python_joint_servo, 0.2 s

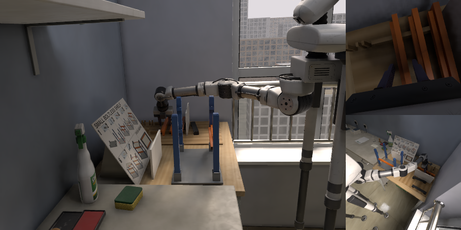R joints 51 92 -101 46 -106 82 88, 851 -416 45, 0 -42 -91, -100 -1 0, 45. Torso joints 673. Base. Camera 596 1189 579, 12 -95 -28, -99 -11 -5
arm.servo_j([0.882, 1.610, -1.760, 0.805, -1.847, 1.431, 1.531])
arm.gripper.move(0.045)
torso.move(0.673)
base.move(0.000, 0.000, 0.000)

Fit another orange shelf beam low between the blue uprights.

arm.servo_j([0.879, 1.598, -1.765, 0.790, -1.852, 1.415, 1.525])
